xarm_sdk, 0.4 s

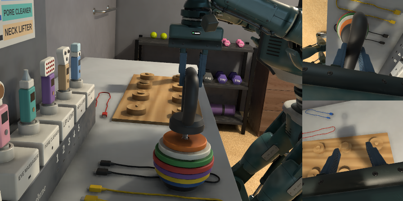R 455 -353 246, 79 6 -61, 8 -100 0, 60. L 463 514 253, 0 1 -100, 100 -5 0, 27. Base. Camera 554 1247 434, -1 -95 -30, -100 -1 6
right.set_servo_cartesian([454.8, -353.2, 246.2, 179.9, -52.3, 4.7])
right.set_gripper_position(462)
left.set_servo_cartesian([463.1, 514.3, 253.1, 180.0, -0.6, 86.9])
left.set_gripper_position(212)
base.move(0.0, 0.0, 0.0)

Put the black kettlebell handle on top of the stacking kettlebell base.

right.set_servo_cartesian([454.3, -353.6, 246.1, 180.0, -52.4, 4.7])
left.set_servo_cartesian([461.8, 514.3, 245.6, 179.8, -1.1, 86.9])
left.set_gripper_position(117)
base.move(0.0, 0.1, 0.0)
